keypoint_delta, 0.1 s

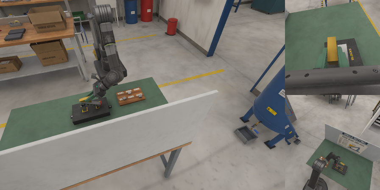R -346 653 597, -80 53 -28, -30 5 95, 22. Base. Camera 816, -1 72 69, 100 1 0

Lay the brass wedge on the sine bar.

R525528529485487519498483477 B500500500
